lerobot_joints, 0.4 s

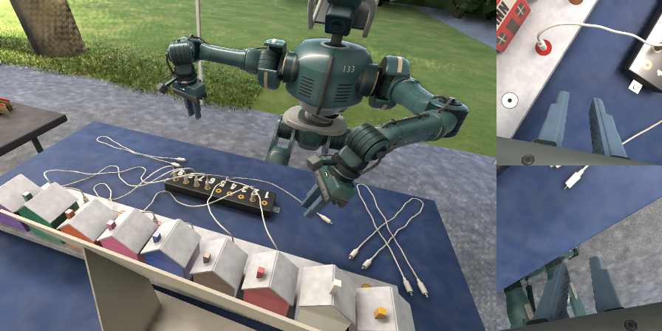R joints 126 85 -113 111 105 -109 48, 329 -413 175, -17 6 -98, -34 -94 0, 24. L joints 95 16 -93 62 104 -71 -26, 602 21 139, 14 -35 -93, -94 -33 -1, 24. Torso joints 260. Base. Camera 1067 -26 597, -77 -19 -62, -29 96 7
{"right_j1.pos": 126.3, "right_j2.pos": 84.8, "right_j3.pos": -112.6, "right_j4.pos": 110.6, "right_j5.pos": 105.4, "right_j6.pos": -108.8, "right_j7.pos": 47.8, "right_grip.pos": 22, "left_j1.pos": 95.4, "left_j2.pos": 16.3, "left_j3.pos": -92.7, "left_j4.pos": 62.5, "left_j5.pos": 104.1, "left_j6.pos": -70.9, "left_j7.pos": -26.0, "left_grip.pos": 22, "t1.pos": 260.0, "forward.pos": 0.0, "left.pos": 0.0, "turn_left.pos": 0.0}

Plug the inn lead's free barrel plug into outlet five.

{"right_j1.pos": 125.9, "right_j2.pos": 84.9, "right_j3.pos": -112.6, "right_j4.pos": 110.4, "right_j5.pos": 105.6, "right_j6.pos": -108.6, "right_j7.pos": 47.5, "right_grip.pos": 22, "left_j1.pos": 99.5, "left_j2.pos": 11.9, "left_j3.pos": -96.4, "left_j4.pos": 65.7, "left_j5.pos": 102.0, "left_j6.pos": -86.0, "left_j7.pos": -35.4, "left_grip.pos": 22, "t1.pos": 259.8, "forward.pos": 0.0, "left.pos": 0.0, "turn_left.pos": 0.0}
